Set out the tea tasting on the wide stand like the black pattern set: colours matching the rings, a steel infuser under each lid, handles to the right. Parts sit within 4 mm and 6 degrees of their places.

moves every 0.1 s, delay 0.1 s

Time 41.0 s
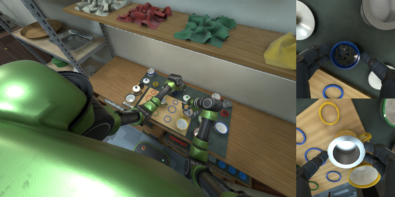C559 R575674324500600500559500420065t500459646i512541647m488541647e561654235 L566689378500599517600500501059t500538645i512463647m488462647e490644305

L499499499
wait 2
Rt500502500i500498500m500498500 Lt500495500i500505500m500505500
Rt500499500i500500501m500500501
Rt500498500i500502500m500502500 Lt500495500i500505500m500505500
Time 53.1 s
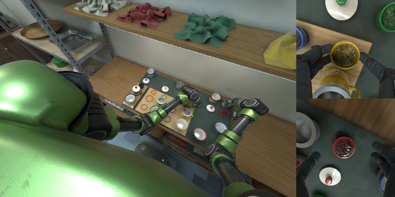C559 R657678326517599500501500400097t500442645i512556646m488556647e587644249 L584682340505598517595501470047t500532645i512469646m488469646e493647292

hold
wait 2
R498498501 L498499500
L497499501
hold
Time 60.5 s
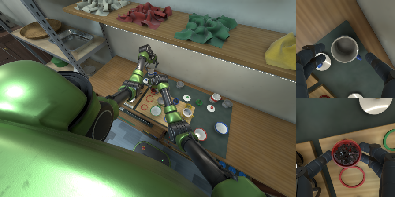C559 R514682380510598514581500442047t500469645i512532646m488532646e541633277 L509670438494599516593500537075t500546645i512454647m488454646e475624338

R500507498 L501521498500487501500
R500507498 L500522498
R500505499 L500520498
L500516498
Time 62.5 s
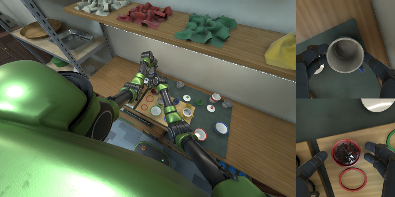C559 R514684380510598514581500442073t500454645i512545647m488544646e541633277 L509680438491598515585500552061t500539645i512461647m488462646e477626336

R525465494500503500500t500498500 L501480497t500488498m500510499
R546467490499506500500 L503464492t500488499i500511499m500511499
R564472485499509501500 L507452484500501500500
R579480483498512501500 L513446469500502500500t500488498
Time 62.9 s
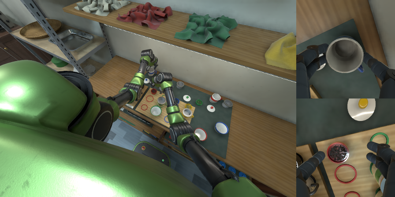C559 R522675378511599514579500439079t500452645i512548646m488547646e544634275 L510674437491598515585500552059t500538645i512462647m488462646e477626336

R585488481498514502500 L519447455500503500500
R587493481498516502500 L525456442500504500500
R587496480498517502500 L528466433500506500500
R587498481498518502500 L530478427500507500500
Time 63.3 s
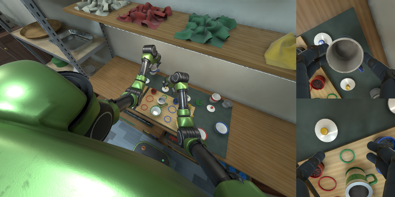C559 R548671373510599510569501428079t500452645i512548646m488548646e553638271 L515659424491598516587500549059t500538645i512462647m488462647e478632330

R587498481498519502500 L531486424499507500500
R588499481498519502500 L532492422499508500500
R588499481498519502500 L533496421499508500500
R588499481498520502500 L534498421499509500500
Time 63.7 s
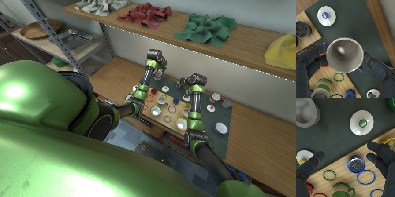C559 R575670367509599506553501415079t500452645i512548646m488548646e563641268 L524655401493598517591500542059t500538645i512462647m488462647e480640318

R587499481498520502500 L534499421499509500500
R587499481499520502500 L533500421499509500500
R587499481499520503500 L533500421500509500500
R587499481499520503500 L532500421500508500500
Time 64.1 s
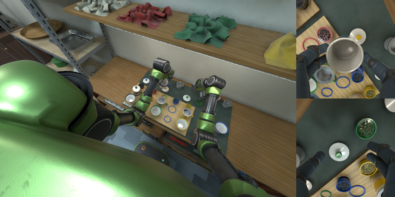C559 R602671362507600503534500406079t500452645i512548646m488548646e573640266 L535654377494598517594500533059t500538645i512462647m488462647e481647304

R587499481499519503500 L532499422500508500500
R587500481499518502500 L531499425499507500500
R587500481500517502500 L529501430499507500500
R587500481500517502500 L524509440499505500500
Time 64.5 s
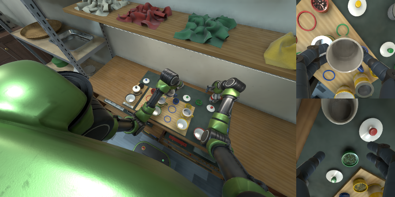C559 R629671356503600500514500401079t500452645i512548646m488548646e584636267 L545654354495598518597500525059t500538645i512462647m488462647e480651292

R586501481500516502500 L519520451499504500500
R582503482500514502500 L513535465
R575505483500512501500 L508546477
R559507486500509500500 L504546487500501500500
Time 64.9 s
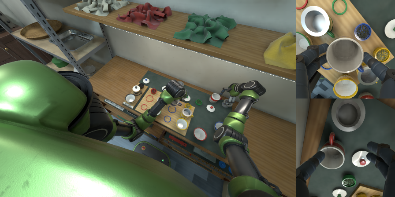C559 R656672351500600500497500400079t500452645i512548646m488548646e597628268 L551661339496598517598500521059t500538645i512462647m488462647e478653284

R541508490500506500500 L501538493
R522507494 L499524497
R510504497
hold
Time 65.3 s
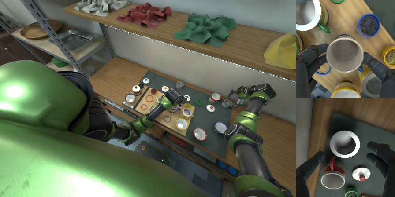C559 R669674348499600500490500400079t500452645i512548646m488548646e606620269 L552673336496598517598501521059t500538645i512462647m488462647e472655280

R500499499
hold
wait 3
R496499500 L498499500
hold
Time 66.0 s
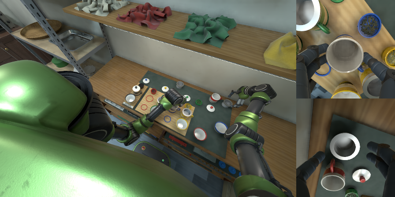C559 R670675348500600500490500400079t500452645i512548646m488548646e607620269 L551674337496598517598501521059t500538645i512462647m488462647e471655279

hold
R498498500
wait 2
R498504500 L499501500499500500500
R498510500 L500502500498499500500
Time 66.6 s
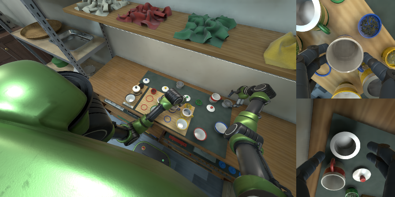C559 R669675348500600500490500400079t500452645i512548646m488548646e607620269 L551674337496598517598500521059t500538645i512462647m488462647e471655279

R498516501 L500505500
R498518501 L499506499
R498517500 L499507499
R498513499 L499507499
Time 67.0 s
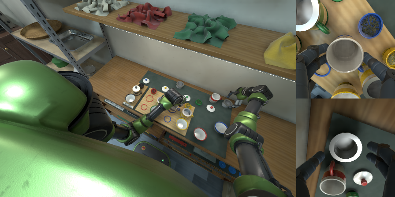C559 R669679348500600500490500400079t500452645i512548646m488548646e607619269 L552675337496599516598501521059t500538645i512462647m488462647e472655279

R498508499 L499505499
hold
hold
hold
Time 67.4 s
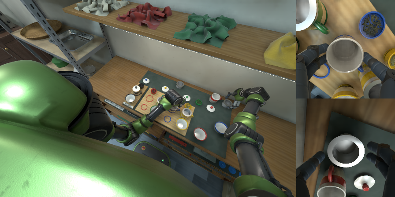C559 R669683348500600500490500400079t500452645i512548646m488548646e607619269 L552677337496599516598501521059t500538645i512462647m488462647e471655279

hold
R499499499t500506500i500495500m500494500 Lt500494499i500505499m500505499
R500499500 L498500500500501500500t500500501i500500501m500500501
Rt500506500i500495500 Lt500501500i500498500m500498500
Rt500506500i500495500m500495500 L499500500500500500500t500502500i500497500m500497500
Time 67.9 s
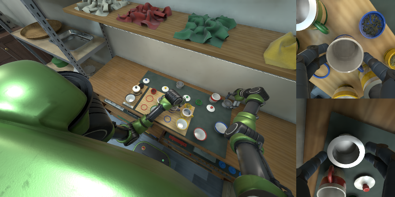C559 R669683349500600500490500400070t500456645i512544646m488543646e607619270 L552677337496599516598501521061t500539645i512461647m488461647e471655279

Rt500505500i500495500m500495500 Lt500503500i500496500m500496500
R499497499t500501500i500495500m500495500 L499499500t500508500i500494500m500494500
R498490499t500502500i500498500m500498500 L499492499t500507500
R497480499t500505500i500497500m500497500 L498485500
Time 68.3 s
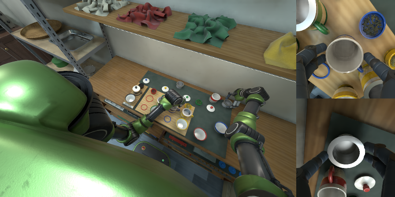C559 R670683349500600500490500400065t500458645i512541647m488540646e607619270 L552677337495599515598501521072t500545645i512456647m488456647e471655279

R491465498501499500500t500506500i500498500m500498500 L497479502t500501500
R482454497501498500500t500506500i500497500m500497500 L494476507
R467449496500496500500 L487477518499499500500
R452450495500494500500 L478480530499497499500
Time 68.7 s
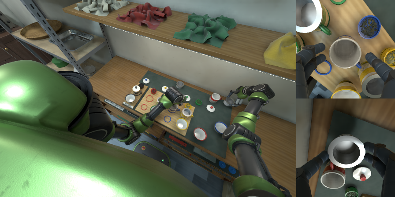C559 R667673348500600501491501400064t500460645i512541647m488541647e605621269 L551671338496599516598501521076t500547645i512454647m488454647e472655280

R437458493499491500500 L469485543498496499500
R426468492499489500500 L463489552497494499500
R420479491499487500500 L459493558497494499500
R417487491499485500500 L457495561497493499500
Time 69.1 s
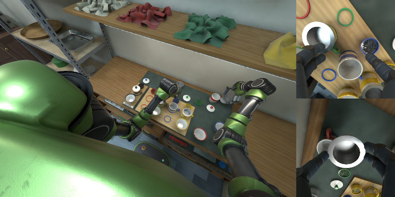C559 R649660347501600500500500400064t500460645i512541647m488541647e597630266 L542667351496599513597501526076t500547645i512454647m488454647e474654285

R416493491500484501500 L457497562497493499500
R415497491499483501500 L457498561497492499500
R415499491499482501500 L457498561497492499500
R414500491499482501500 L457498561497492498500
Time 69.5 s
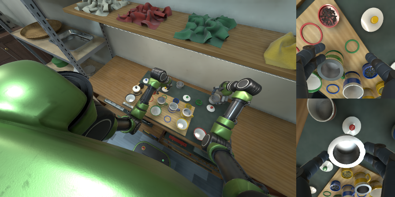C559 R623658344501600500517500401064t500460645i512541647m488541647e585639262 L529666370496600509594501533076t500547645i512454647m488454647e474652294

R414500491500482501500 L457499561497492498500
R415500491500482501500 L457500561497492498500
R415500491500483501500 L457502561497492498500
R415501491499483501500 L457504561497492499500
